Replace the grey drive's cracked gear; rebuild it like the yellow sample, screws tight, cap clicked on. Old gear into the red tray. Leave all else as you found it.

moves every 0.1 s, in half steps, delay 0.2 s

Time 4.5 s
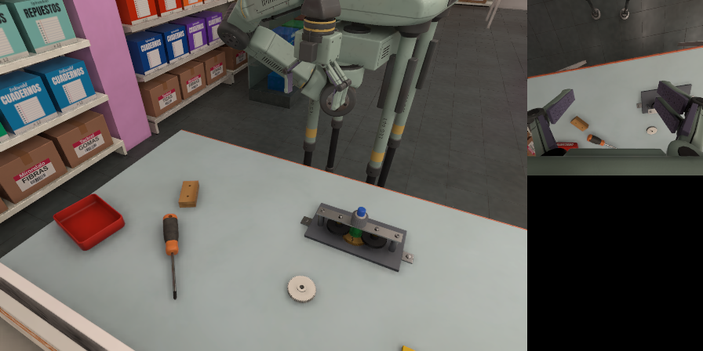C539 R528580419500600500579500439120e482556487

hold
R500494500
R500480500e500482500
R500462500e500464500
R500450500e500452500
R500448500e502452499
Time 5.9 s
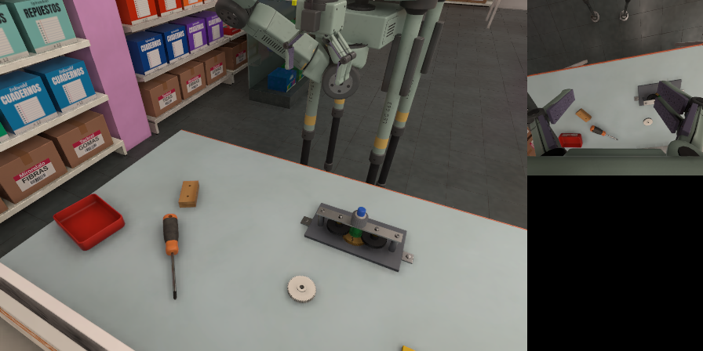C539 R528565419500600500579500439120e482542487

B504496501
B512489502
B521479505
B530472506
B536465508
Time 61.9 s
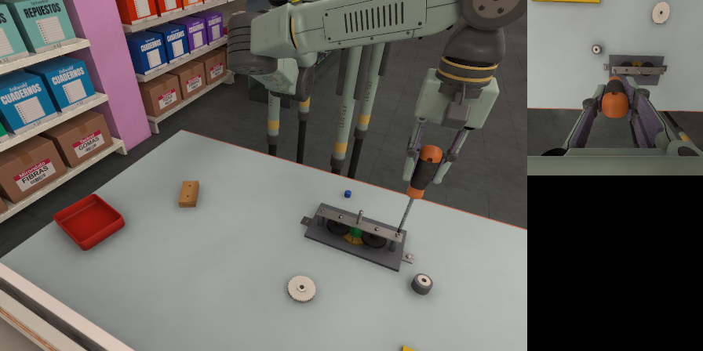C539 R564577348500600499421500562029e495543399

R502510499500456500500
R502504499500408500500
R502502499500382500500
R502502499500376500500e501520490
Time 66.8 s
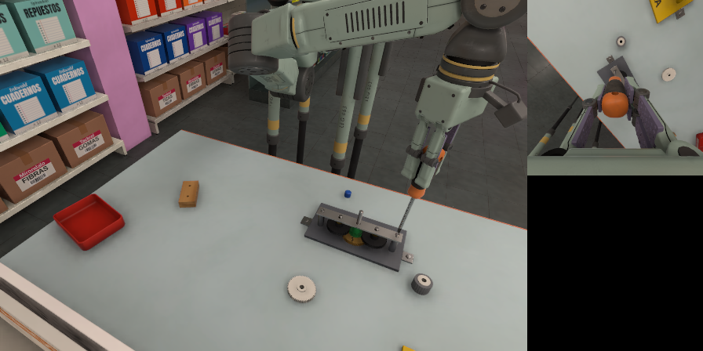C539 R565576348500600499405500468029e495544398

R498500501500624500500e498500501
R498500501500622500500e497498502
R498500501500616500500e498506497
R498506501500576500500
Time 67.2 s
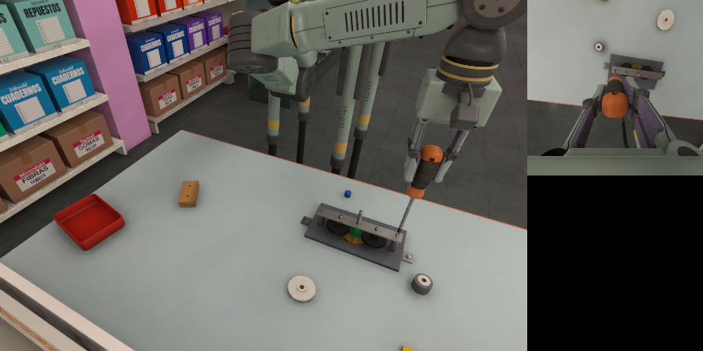C539 R564577348500600500415500552029e495544399

R500512500500522500500
R500510500500458500500
R502504499500408500500
R502502499500380500500
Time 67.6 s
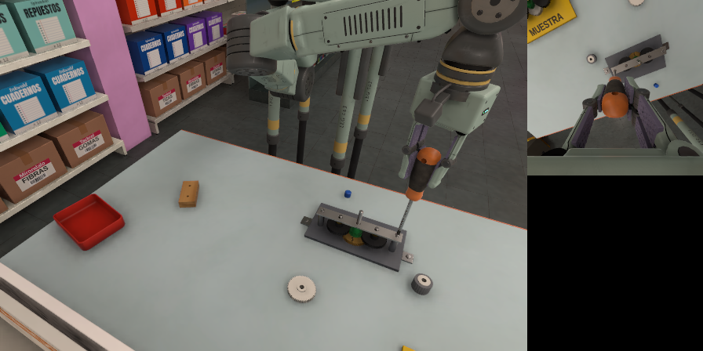C539 R564578348500600500428500570029e494545398

R502502499500374500500
R502502499500376500500
R503502501500374500500
R503502501500376500500
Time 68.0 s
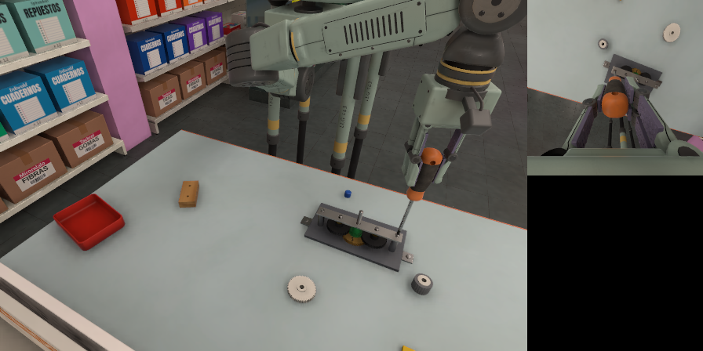C539 R564578348500600499400500491029e495551395

R503502501500376500500
R501502502501376502500e502504499
R501502502501378502500
R501502502500374500500e498498501
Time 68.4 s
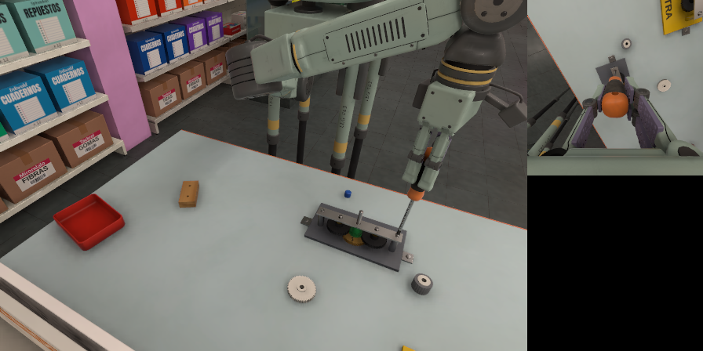C539 R565578348500600499443499418029e496554393

R500502500503376501500e499494503
R498502501501378502500
R498502501500378500500e497500502
R498502501500378500500
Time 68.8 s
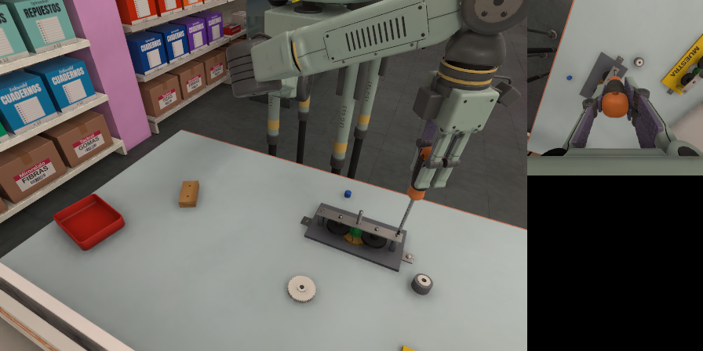C539 R565578348500600500529500404029e495554393

R498502501500378500500e499502498
R498502501501374502500e499494503
R497502499501378502500
R497502499500376500500e498498501
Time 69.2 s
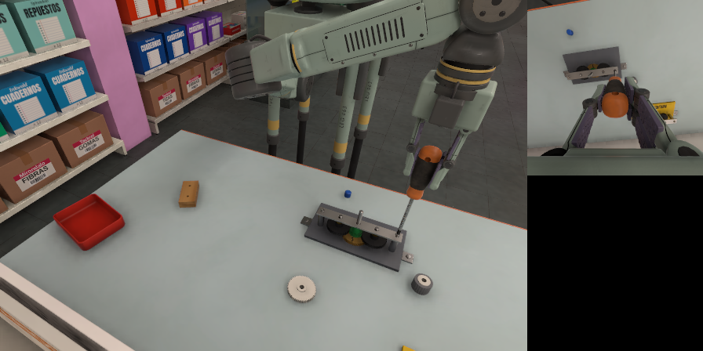C539 R565578349500600500592500460029e495553393

R497502499500376500500e498498501
R497502499500374500500
R499502498499384503500
R499502498499426503500
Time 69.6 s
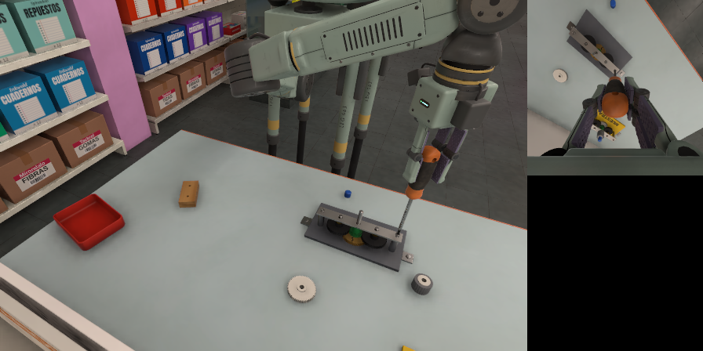C539 R564578349500600500589500546029e495554393

R499502498500470500500
R500502500500494500500
hold
hold
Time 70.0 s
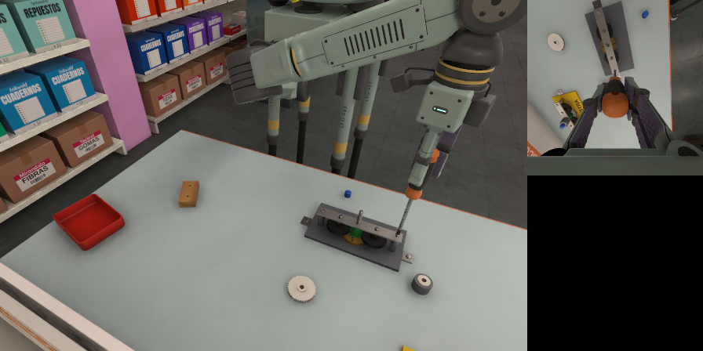C539 R564578349500600500568500573029e495556392

R500496500
R500490500500510500500
R500490500500550500500
R501494502500594500500
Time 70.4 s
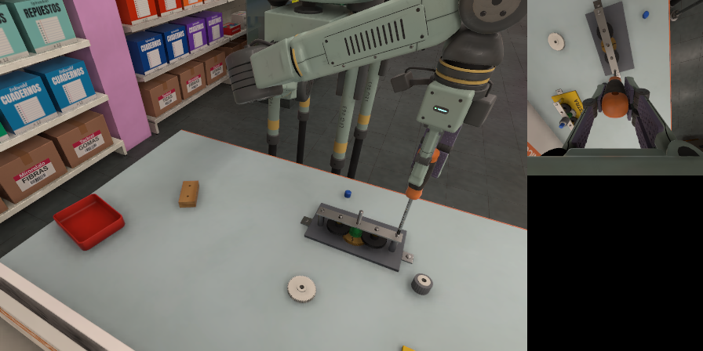C539 R564577349500600500570500572029e496555392

R503498501500618500500
R503500501500624500500
R502500499499624498500
R502500499499624498500
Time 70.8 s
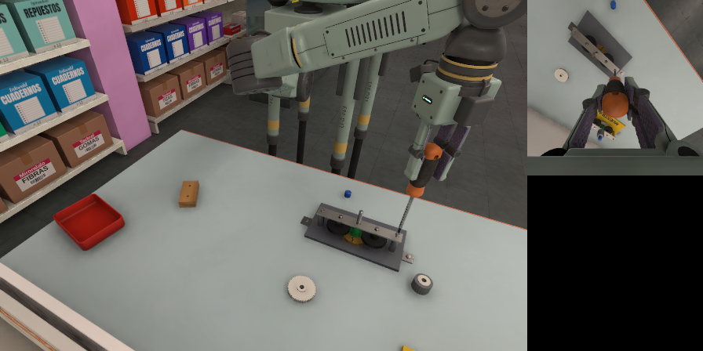C539 R565576349500600500600500505029e496551395

R502498499500624500500
R502498499500624500500
R502498499500624500500e499482510
R500500500499624498500e499488506
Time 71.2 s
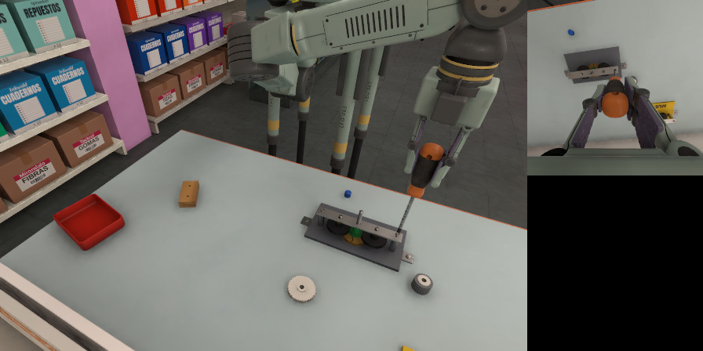C539 R565576349500600500567500426029e495545398

R501500497499624498500e500500500
R499500498500624500500e501500502
R499500498500622500500e503498501
R499500498500622500500e500498500
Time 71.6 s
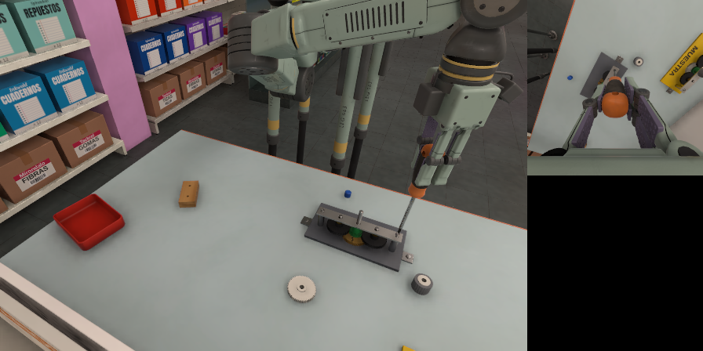C539 R565576348501600500485500401029e495544398

R499500498500624500500e500500500
R499500498500626500500e500500500
R499500498500622500500e500500500
R497498499500622500500e498500501
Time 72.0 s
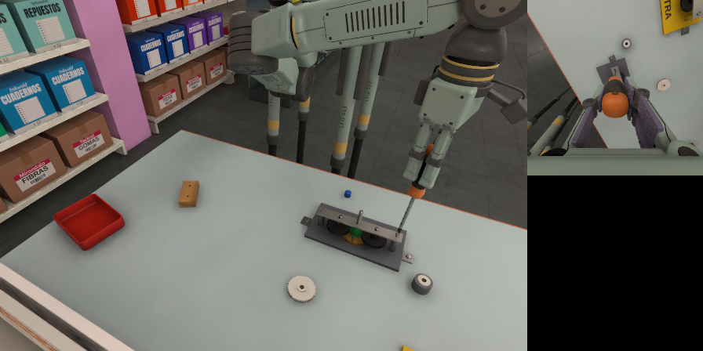C539 R565577348500600500414500449029e495544398

R497498499500622500500e498500501
R498498501500622500500e498502501
R498500501500624500500e498494504
R498502501500616500500e497502499
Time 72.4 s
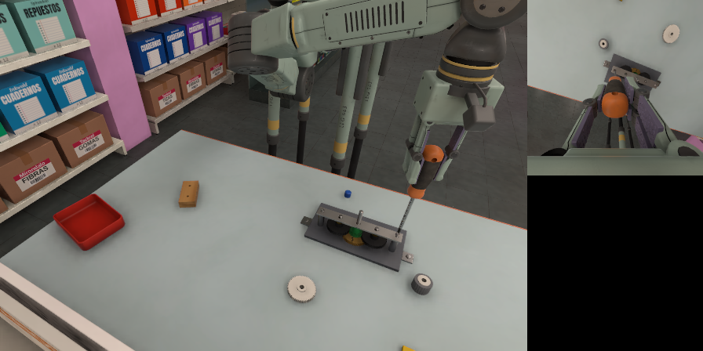C539 R564576348500600500406500533029e495544398

R498506501500576500500
R500512500500522500500
R500510500500456500500
R502504499500406500500
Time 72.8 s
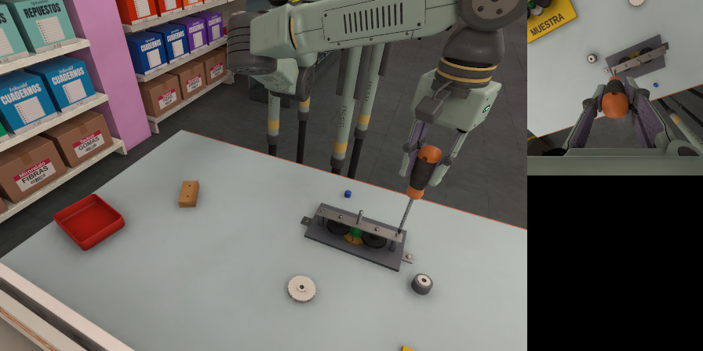C539 R564578348500600500436500577029e494544398

R502502499500382500500
R502502499500378500500
R502502499500376500500
R503502501500376500500
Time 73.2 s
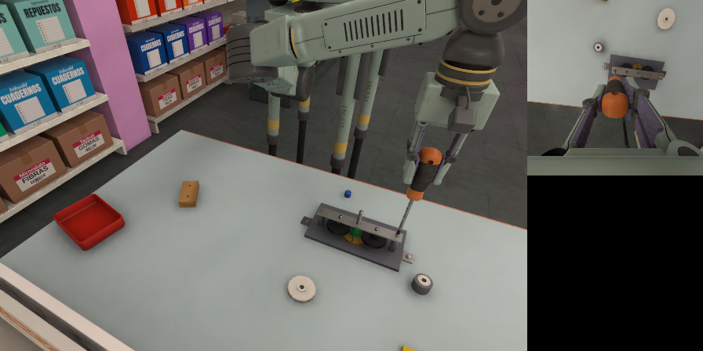C539 R564578348500600499401500513029e495549396

R503502501500374500500
R503502501501376502500
R503502501501374502500e502504499
R501502502500376500500
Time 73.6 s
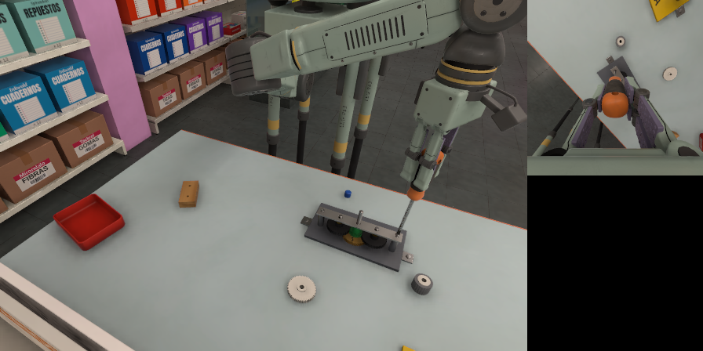C539 R565578348500600499427499432029e496554393

R499502503500376500500e497500502
R498502501500376500500e497498502
R498502501501376502500
R498502501501376502500e498498501
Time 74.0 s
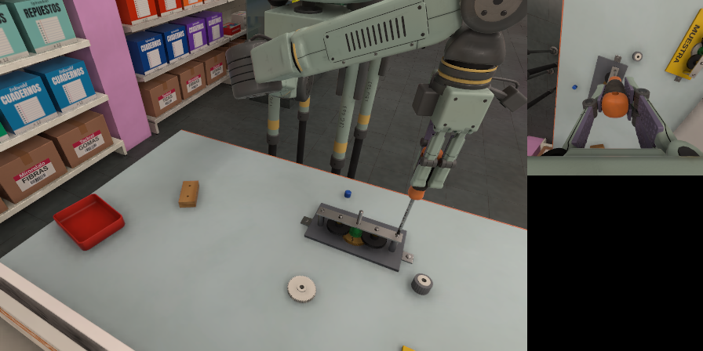C539 R565578348500600499507499400029e495553393

R498502501501374502500e498498501
R498502501501376502500e498500501
R498502501500376500500e498500501
R498502501500374500500
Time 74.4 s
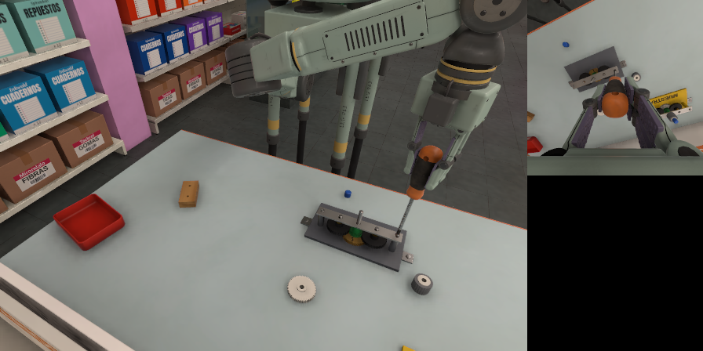C539 R565578349500600500581500441029e495554393

R497502499501374502500e499496503
R499502498501374502500e501494502
R499502498501378502500
R497502499500386500500
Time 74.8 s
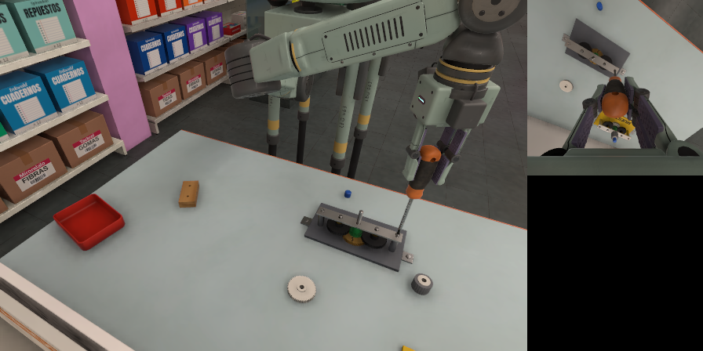C539 R564578349500600500596500526029e495553394

R499502498500426500500
R499502498500470500500
hold
R500502500
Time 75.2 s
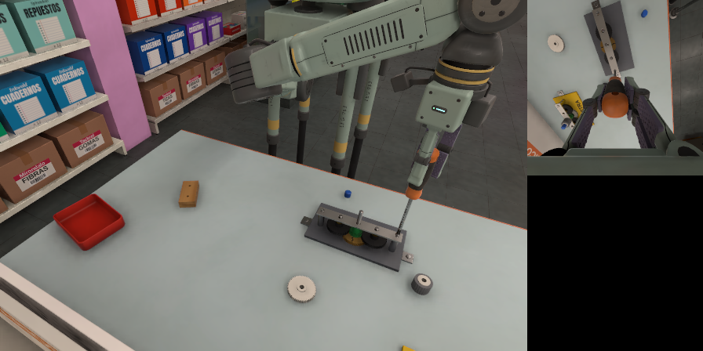C539 R564578349500600500569500573029e495556392

hold
R500496500
R500490500500510500500
R501490502500550500500
R501494502500596500500
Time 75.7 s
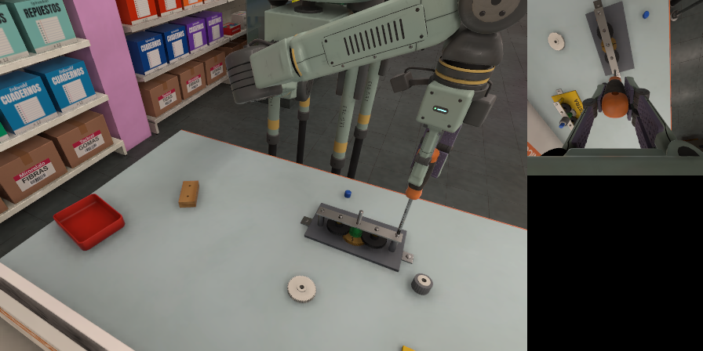C539 R564577349500600500569500573029e496555392

R503498501500620500500
R502500499500624500500
R503498501499624498500
R502498499499622498500
